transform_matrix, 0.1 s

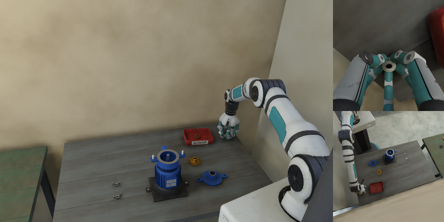R 717 -265 17, 0 0 -100, 98 -21 0, 23, tips 0 -18 147, 18 -6 147, 12 16 147, -12 16 147, -18 -6 147. Base. Camera -203 558 890, 77 -37 -52, -43 -90 1
matrix: 0.211 0.978 0.002 0.717 0.978 -0.211 -0.001 -0.265 -0.001 0.002 -1.000 0.017; gripper: 0.023; thumb: 0.000 -0.018 0.147; index: 0.018 -0.006 0.147; middle: 0.012 0.016 0.147; ring: -0.012 0.016 0.147; little: -0.018 -0.006 0.147
base: 0.000 0.000 0.000

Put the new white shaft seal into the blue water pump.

matrix: 0.211 0.978 0.002 0.716 0.978 -0.211 -0.001 -0.265 -0.001 0.003 -1.000 0.026; gripper: 0.008; thumb: 0.000 -0.008 0.142; index: 0.006 -0.003 0.141; middle: 0.003 0.006 0.140; ring: -0.004 0.005 0.140; little: -0.005 -0.002 0.140
